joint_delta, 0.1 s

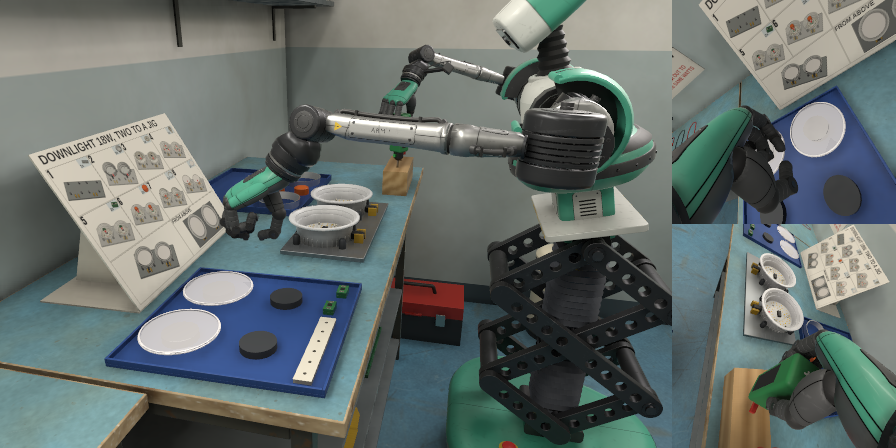R joints 70 88 -40 122 115 -71 -29, 429 -257 959, 1 0 -100, 46 89 0, 35, tips 16 22 124, 20 72 125, 4 72 125, -13 68 121, -27 69 109. L joints 134 82 -119 94 80 -57 25, 575 477 904, 0 0 -100, -98 -18 1, 4, tips 17 -33 106, 18 -61 108, 7 -43 74, -10 -40 66, -21 -39 60. Torso joints 160. Base. Camera 263 1178 1229, 22 -91 -36, -97 -24 0

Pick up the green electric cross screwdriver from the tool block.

R500500500500500500500485t504545480i500473491m500485495r501493498l500498500 L500500500500500500500500t500500500i500500500m500500500r500500500l500500500 B500500500
